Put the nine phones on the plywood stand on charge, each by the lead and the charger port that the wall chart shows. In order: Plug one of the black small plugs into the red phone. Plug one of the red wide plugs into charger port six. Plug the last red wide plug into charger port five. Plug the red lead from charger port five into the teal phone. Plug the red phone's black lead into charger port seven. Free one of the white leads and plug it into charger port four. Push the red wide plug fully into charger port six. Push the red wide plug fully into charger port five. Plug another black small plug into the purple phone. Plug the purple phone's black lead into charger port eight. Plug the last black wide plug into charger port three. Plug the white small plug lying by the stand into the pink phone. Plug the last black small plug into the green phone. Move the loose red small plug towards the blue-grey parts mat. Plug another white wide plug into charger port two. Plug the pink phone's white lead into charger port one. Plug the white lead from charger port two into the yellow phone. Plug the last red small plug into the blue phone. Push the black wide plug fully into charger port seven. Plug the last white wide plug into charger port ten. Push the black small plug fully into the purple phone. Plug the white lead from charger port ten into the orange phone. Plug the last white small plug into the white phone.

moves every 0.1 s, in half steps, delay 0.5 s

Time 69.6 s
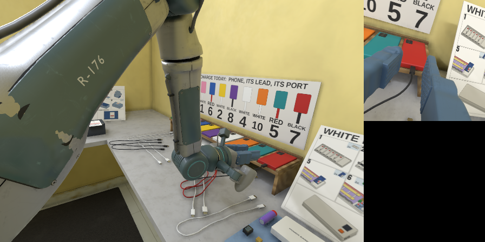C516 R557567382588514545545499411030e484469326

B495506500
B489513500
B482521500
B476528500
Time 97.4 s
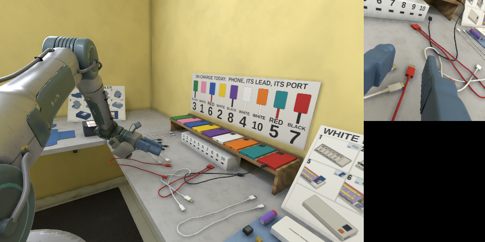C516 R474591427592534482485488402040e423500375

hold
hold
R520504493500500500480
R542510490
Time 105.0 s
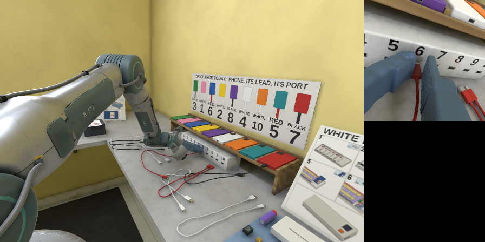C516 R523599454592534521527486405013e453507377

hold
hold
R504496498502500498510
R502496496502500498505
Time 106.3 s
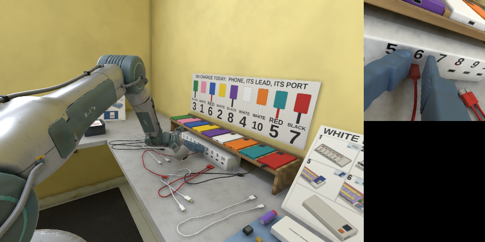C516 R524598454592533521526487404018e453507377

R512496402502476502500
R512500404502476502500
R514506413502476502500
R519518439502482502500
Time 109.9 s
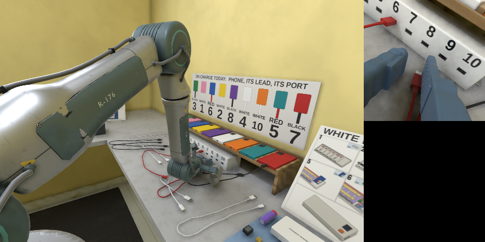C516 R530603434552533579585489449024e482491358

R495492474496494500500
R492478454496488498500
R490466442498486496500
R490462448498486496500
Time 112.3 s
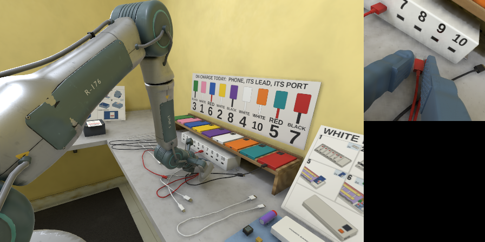C516 R527603426564547561573487433016e472482357

R479498517
R479498517
R486492509
R494486500
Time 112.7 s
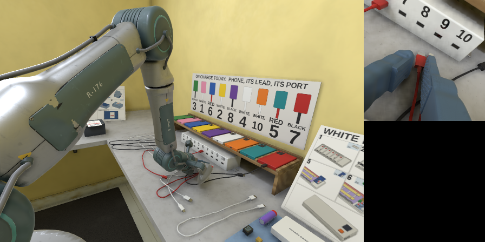C516 R526604426564546561573487433016e472484359

R500476494
R500470492500502500524
R500472490504514496500
R499482488508528492500
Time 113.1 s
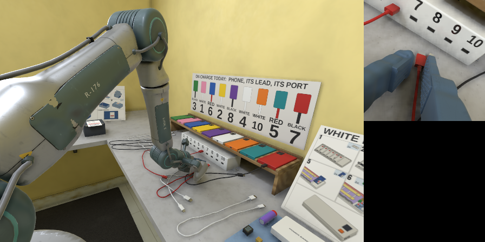C516 R522604430564546561573487433016e469485360

R497488488508536490500
R497488486508538490500
R497486482510538490500
R497488484508536490500
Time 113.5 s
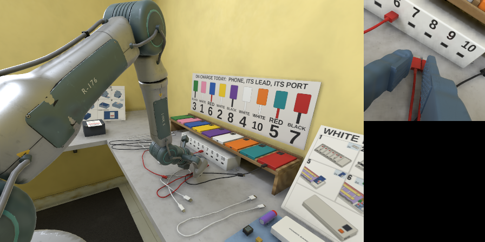C516 R522600429565546560572487432026e468482359

R497492488504524494500
R498496494502510496500
hold
hold
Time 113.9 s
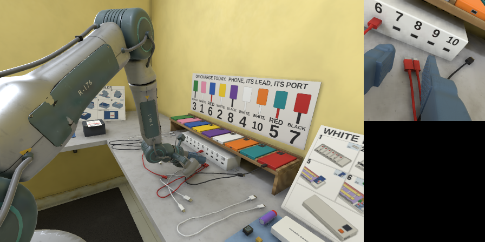C516 R522598427581539545552488416040e461484363

R500500504500486500480
R502504510500470500500
R502506510500462500500
R500508510500462500500
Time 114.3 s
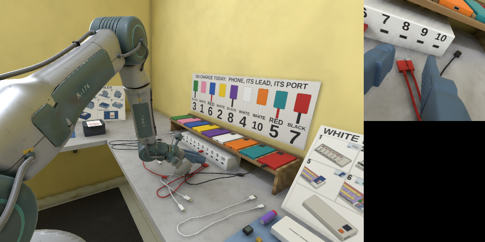C516 R522597425587534534540490409040e456487366

R498508510500462500500
R500508510500462500500
R500508510500462500500
R498510508500464502500
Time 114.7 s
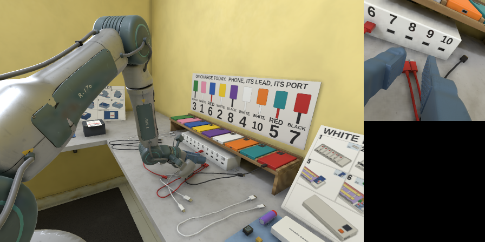C516 R522598426582534545551489415020e459487365

R498512504500476502500
R498514500
R498512500
R500510498502500500507
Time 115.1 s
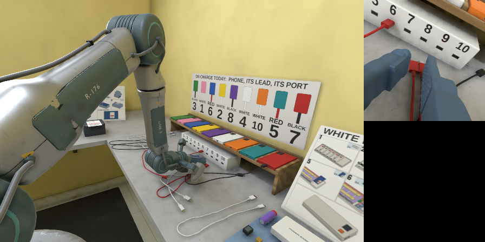C516 R522600429568534565572489431020e467487362

R512504491
R523500485500502500500
R522502491498510500500
R522502501498522498497
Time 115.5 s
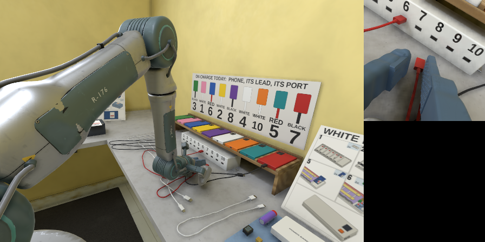C516 R522603430558535574581490442020e474488360

R517502513500532498500
R517502521500536500493
R504498498500502500500
R502496498500502498507
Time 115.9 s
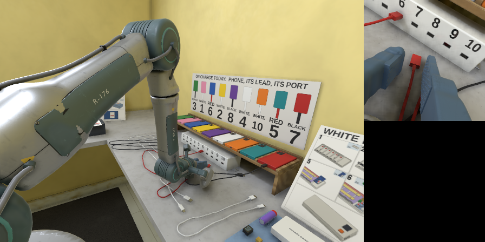C516 R525604429558535574580490441027e476490360

hold
hold
hold
R501498514500514500497
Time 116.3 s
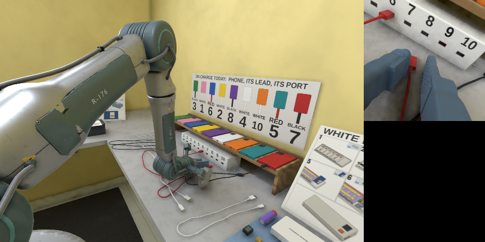C516 R526604429564535569575490435020e474490362

R503498524500526500494
R499500524500520500500
R496502510
R498504500
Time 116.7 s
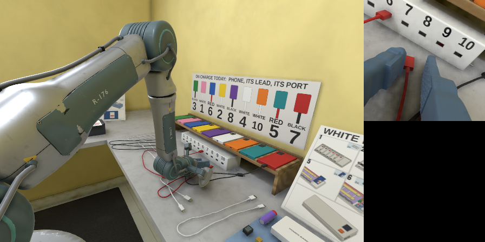C516 R527604429564535568575490434026e474490362

R498506498
hold
R498506498
hold
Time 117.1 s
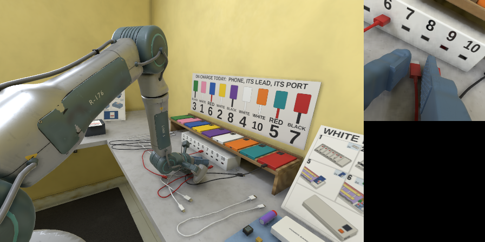C516 R526604433572535560567490426020e469492365

hold
R496506500498504498497
R496508500498506498493
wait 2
R500500494
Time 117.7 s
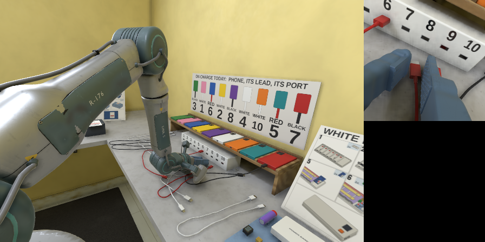C516 R526604433572534560567491426019e469492365

R500492494498500500497
R500482494
R498472496
R496476498
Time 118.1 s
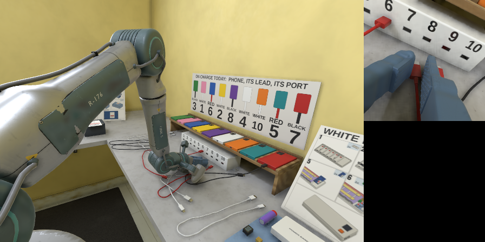C516 R526604434574534559565490424014e467493366

hold
hold
hold
R488476509500506500493
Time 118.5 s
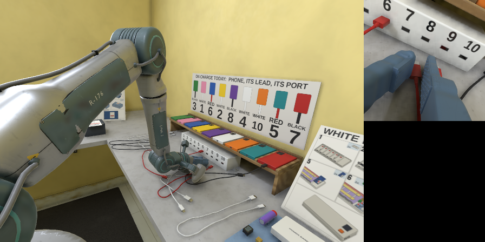C516 R526603434574534558565490424014e467492366

R475460525500512500500
R456462544498520498500
R446480556498528498500
R437494563498530498500
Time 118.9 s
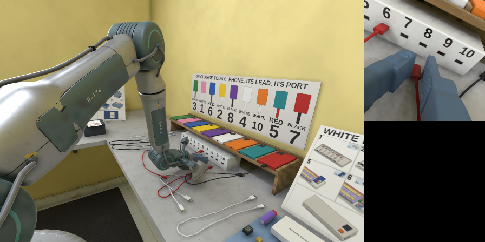C516 R526601434574534558565490424014e467490365

R441498564498530498500
R461506560498528500500
R484512557500524500500
R508516542500516500500
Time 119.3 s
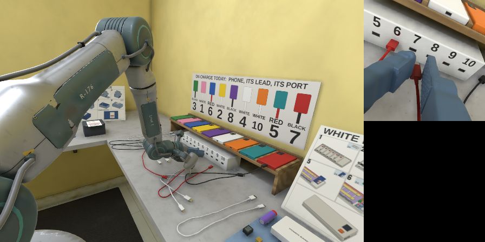C516 R520595440580534550556488418013e460487366

R521514525500508500500
R518506509
R506500500502500500500
hold
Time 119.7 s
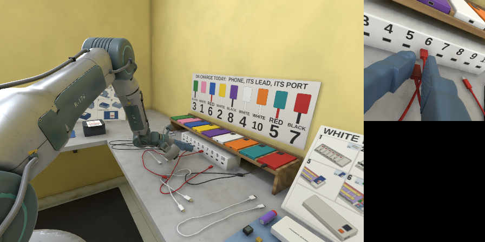C516 R510596453589535531537487408013e447497374

hold
R514494505500506498500
R526492509500510498500
R524494507500508498500
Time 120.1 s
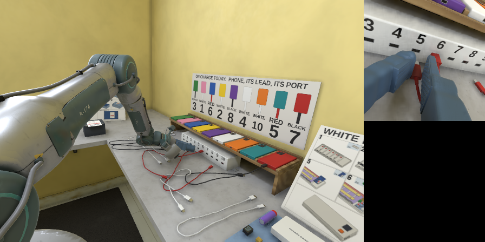C516 R513599458590535526532487406013e447507378

R510494504
R504494502
R504496500
R504498500
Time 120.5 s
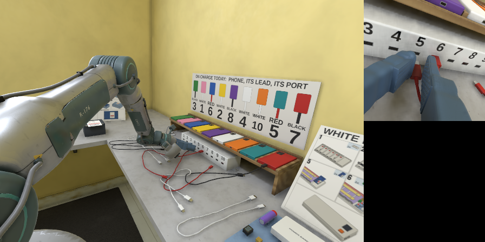C516 R515599459591534523529487405013e447508378

R504498500
R506496500502500498500
R506496500
R508496502502500496500
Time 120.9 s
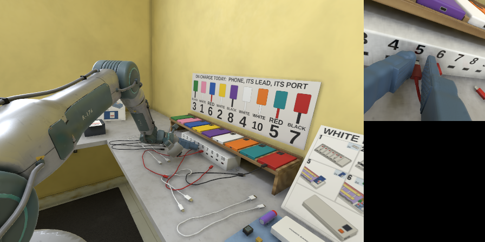C516 R517598461592534521527487405013e449511379

R510496502502500496500
R510494504
R512494505
R514494507
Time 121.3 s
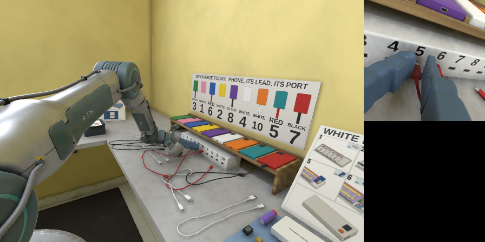C516 R518598461592533522527487405013e449511379

R514494507
hold
R508494502
hold
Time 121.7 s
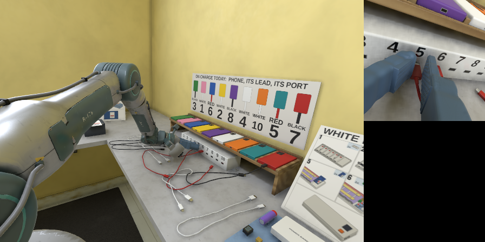C516 R519599461592532522527487405013e450512379

hold
R504494500502500498510
R502496498502500498505
R500496496
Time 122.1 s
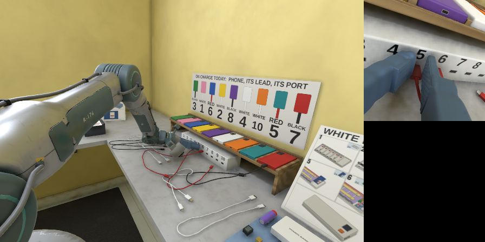C516 R520599462592532522527487405013e450513379

R500494496
R494492496500500500500
R486486495
R476470493
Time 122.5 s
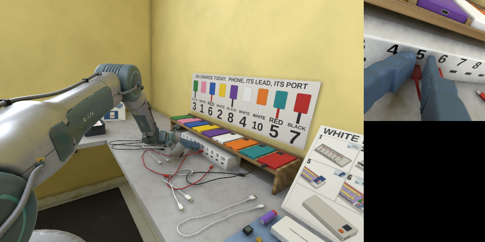C516 R520599462592532522527487405013e450513379

R470456489500500500512
R467446483
R467442481
R473428483
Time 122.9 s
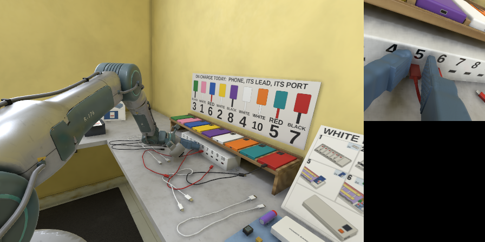C516 R519598461592531522527487405018e450512379

R483412485
R488400489
R490406492
R494440496
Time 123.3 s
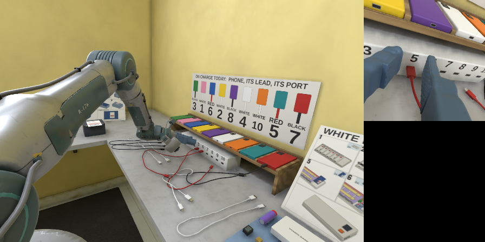C516 R513590459592531523528487405030e447505377

R496476498
hold
hold
hold
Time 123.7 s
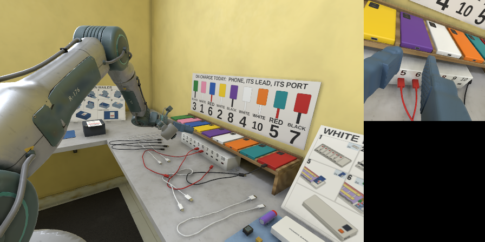C516 R510572457592532523528487405030e444491371

B497504500
B491510500
B484517500
B478525501
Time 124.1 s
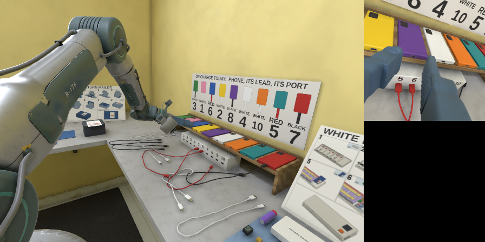C516 R509567457592532522527487405030e443487368

R498496498 B473532501
B468538500
B463543500
B459547500
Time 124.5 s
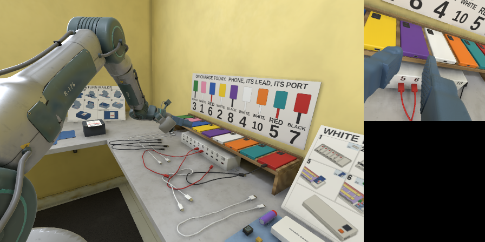C516 R507567459592532522527487405030e441487370

B456551501
B453553501
B452555500
B452555500
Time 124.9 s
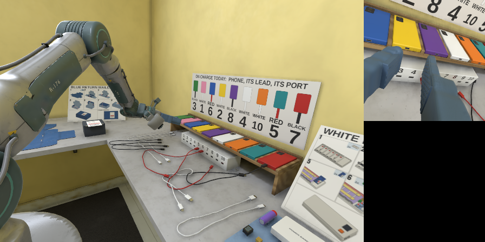C516 R492567470592532522527487405030e428487380

B453555501
B454553501
B457550500
B460545500
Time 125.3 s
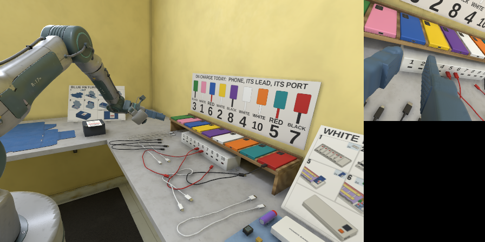C516 R470567488592532522528487405030e407487397

B464541500
B469536501
B475530501
B481522500
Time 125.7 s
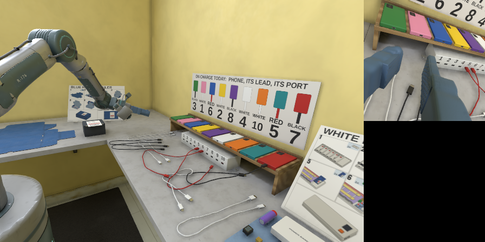C516 R446567506592532522528487405030e383487415

B487515499
B492510498
hold
hold
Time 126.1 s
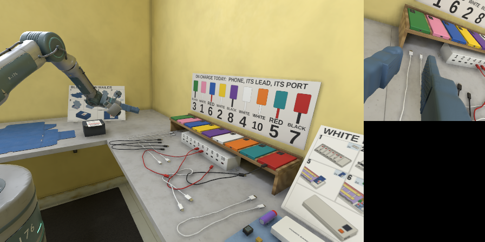C516 R429567519592532523528487405030e365487429

hold
hold
hold
hold
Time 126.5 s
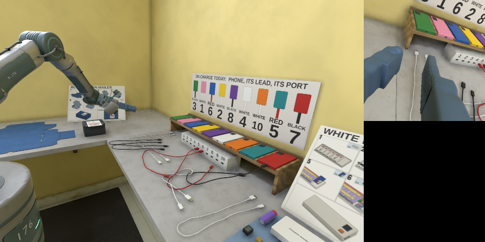C516 R425566522592532523528488405030e357488435

hold
R521508479492498506510
R544514454483494513500
R559516436477490519500
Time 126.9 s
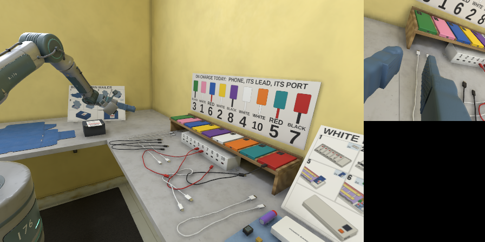C516 R424567523592532523528487405030e356489436

R559516436477488523500
R561518435477486525500
R563520433479486525500
R565520431481486525500
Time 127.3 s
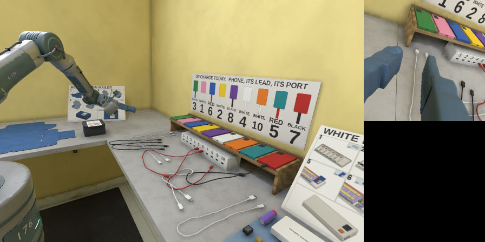C516 R426567520591535522529485406030e357488435

R565520429485486525500
R567518429489486524500
R565518429493484522500
R565518429495484522500
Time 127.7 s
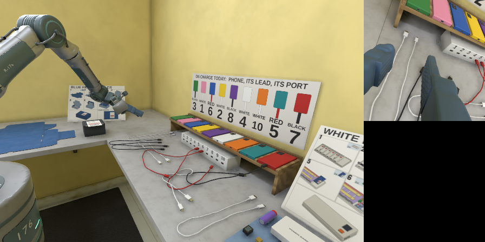C516 R440571506582552524541475412040e366476426

R565516429497486520500
R567516431501486516500
R567518431503486514500
R563522427505486514500
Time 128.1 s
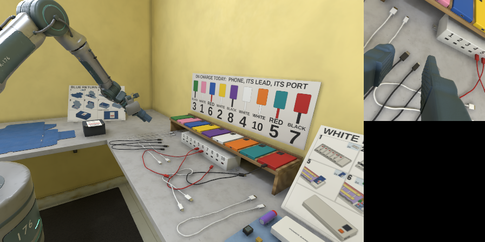C516 R454574492569567526554475420040e377467414

R561520427507486512500
R563522425510486508500
R567522423512486505500
R567520425516488501500
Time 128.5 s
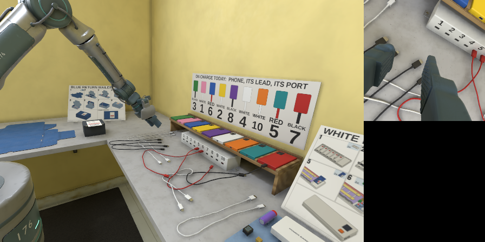C516 R469577477556576533566483427040e387463403

R567514429516488497500
R567514433516488495500
R567514433518488493500
R567514433518490489500
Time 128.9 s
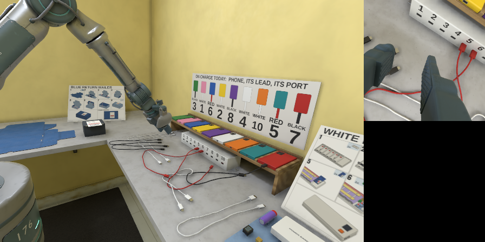C516 R483580462546578543574493434040e398462393

R567510433519490485500
R567510433519490483500
R567512431521492481500
R569512433521492477500
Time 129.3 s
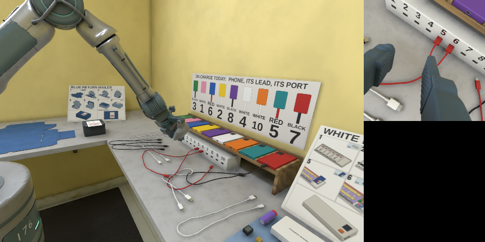C516 R499582448542571556580500440040e409465383

R567516437521492475500
R560534451519492473500
R549552470517492475500
R530558493513492481500
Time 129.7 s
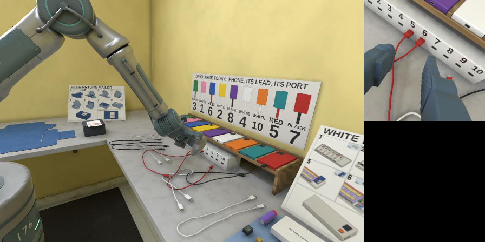C516 R514584433544558568584499446040e421472373

R514552507509494488500
R502532510504498494500
hold
hold
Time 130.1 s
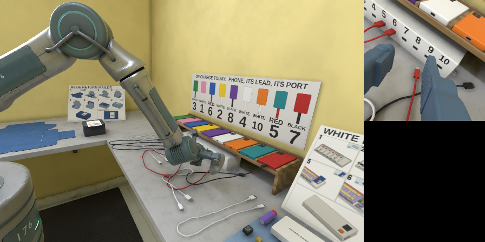C516 R528589421548540578587492451040e434484363

hold
hold
hold
hold
